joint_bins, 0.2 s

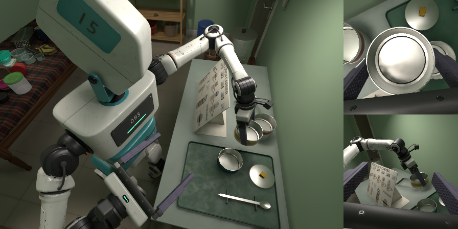R joints 34 48 -2 136 112 -57 -173, 345 -63 1274, 20 98 -7, 91 -21 -35, 128. L joints 121 65 -121 113 -94 70 52, 497 326 1013, 34 2 -94, 7 -100 1, 115. Torso joints 396. Base. Camera 470 -227 1732, -36 49 -79, 83 56 -3

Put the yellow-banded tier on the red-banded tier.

128 128 128 128 128 128 128 255 126 138 127 110 128 128 108 209 128 128 128 128
